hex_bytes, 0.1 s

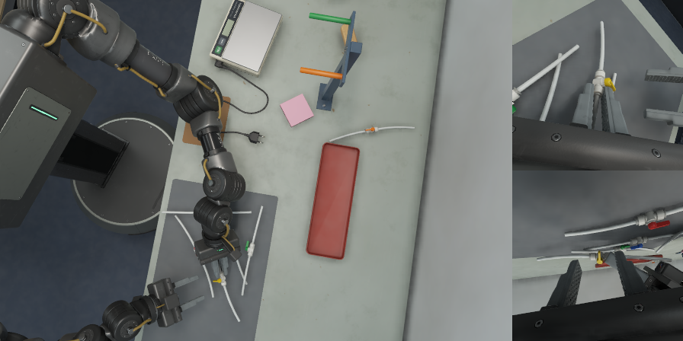R -155 1108 -205, 75 62 24, -32 2 95, 45. L -91 1126 -162, 5 65 -75, -91 -29 -31, 12. Base. Camera 1175, 1 99 10, 100 -1 0

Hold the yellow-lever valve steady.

80080080080080080096D800800800800800800FFF800800800
